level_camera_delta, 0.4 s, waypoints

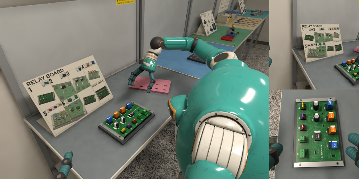R 24 470 747, -38 81 -45, -77 -1 64, 98, tips 0 -57 146, 12 58 147, -12 57 147. L -218 337 203, -37 7 93, 92 -5 38, 126, tips 0 75 145, 12 -74 147, -12 -74 147. Base. Camera 664, 0 55 84, 100 1 0

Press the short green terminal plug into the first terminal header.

R497496518482500512528t500482499i500516499m500517499 L499501499500500500500 B500500500
